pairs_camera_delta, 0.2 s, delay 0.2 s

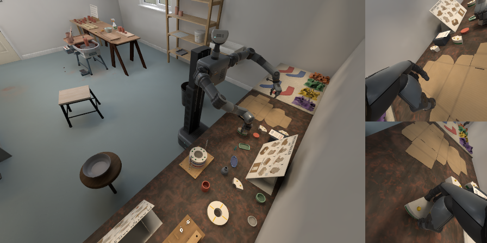R 578 88 1448, -23 79 57, 77 -21 60, 22, tips 15 17 123, 25 68 125, 6 44 66, -13 41 59. L 975 -276 1638, -4 73 68, -30 -66 69, 31, tips 16 -14 123, 26 -78 125, 6 -44 75, -13 -40 66. Base. Camera 1859, 4 -69 -72

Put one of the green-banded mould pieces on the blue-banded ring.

R: position x=-14 y=-22 z=-72 rotation rx=+0.0 ry=+2.1 rz=+1.9 grip=-14 thumb thumb_x=+5 thumb_y=+19 thumb_z=-4 index index_x=-2 index_y=-20 index_z=-7 middle middle_x=+0 middle_y=+1 middle_z=-2 ring ring_x=+0 ring_y=+1 ring_z=-2 | L: position x=+0 y=+0 z=+0 grip=-1 thumb thumb_x=+0 thumb_y=+0 thumb_z=+0 index index_x=+0 index_y=+0 index_z=+0 middle middle_x=+0 middle_y=+0 middle_z=+0 ring ring_x=+0 ring_y=+0 ring_z=+0 | base forward=+0 left=+0 turn_left=+0.0
